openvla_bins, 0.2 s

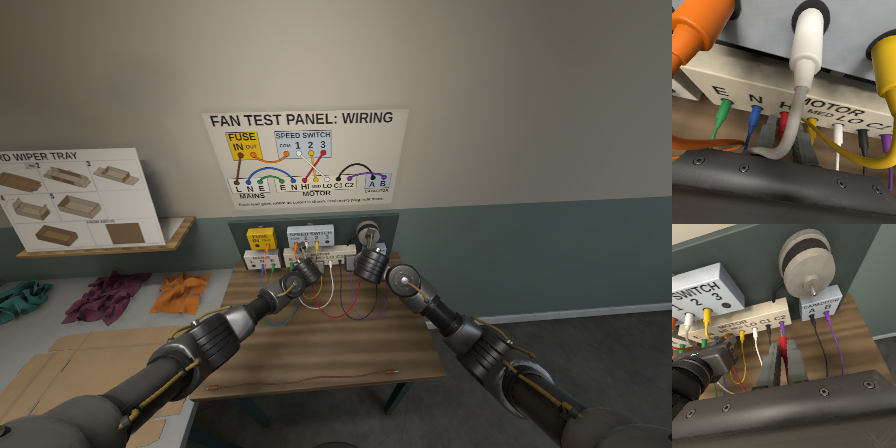R 75 122 762, -6 9 99, 100 -5 6, 11. L -102 168 911, -5 8 100, 100 -5 5, 21. Base. Head 0 40. Camera 1642, 0 -77 -64

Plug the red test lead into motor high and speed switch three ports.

128 128 128 128 128 128 0 128 128 117 126 127 129 49 128 128 128 128 128
